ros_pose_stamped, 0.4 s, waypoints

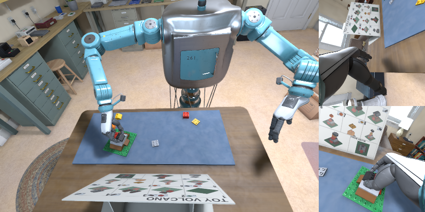R 498 -421 70, 12 35 -93, 95 -32 0, 17, tips 16 24 124, 15 67 125, 6 45 63. L 561 241 156, 28 20 -94, -57 82 0, 96, tips 15 12 123, 21 -106 124, 4 -106 125. Base. Camera 884 -182 685, -68 -6 -73, 1 100 -9
right_pose: {position: {x: 0.4983, y: -0.4208, z: 0.0696}, orientation: {x: -0.799, y: -0.570, z: -0.152, w: 0.111}}
right_gripper: {position: 0.0174}
right_thumb: {thumb_x: 0.0155, thumb_y: 0.0236, thumb_z: 0.1242}
right_index: {index_x: 0.0152, index_y: 0.0674, index_z: 0.1251}
right_middle: {middle_x: 0.0062, middle_y: 0.0446, middle_z: 0.0626}
left_pose: {position: {x: 0.5606, y: 0.2411, z: 0.1560}, orientation: {x: -0.296, y: 0.939, z: 0.053, w: 0.167}}
left_gripper: {position: 0.0960}
left_thumb: {thumb_x: 0.0152, thumb_y: 0.0119, thumb_z: 0.1231}
left_index: {index_x: 0.0212, index_y: -0.1056, index_z: 0.1243}
left_middle: {middle_x: 0.0041, middle_y: -0.1061, middle_z: 0.1253}
base: {forward: 0.0000, left: 0.0000, turn_left: 0.000}

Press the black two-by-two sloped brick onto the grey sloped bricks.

right_pose: {position: {x: 0.4935, y: -0.4239, z: 0.0817}, orientation: {x: -0.798, y: -0.577, z: -0.140, w: 0.104}}
right_gripper: {position: 0.0306}
right_thumb: {thumb_x: 0.0154, thumb_y: 0.0141, thumb_z: 0.1242}
right_index: {index_x: 0.0152, index_y: 0.0788, index_z: 0.1252}
right_middle: {middle_x: 0.0062, middle_y: 0.0431, middle_z: 0.0681}
left_pose: {position: {x: 0.5610, y: 0.2412, z: 0.1564}, orientation: {x: -0.296, y: 0.939, z: 0.053, w: 0.167}}
base: {forward: 0.0001, left: 0.0001, turn_left: 0.000}
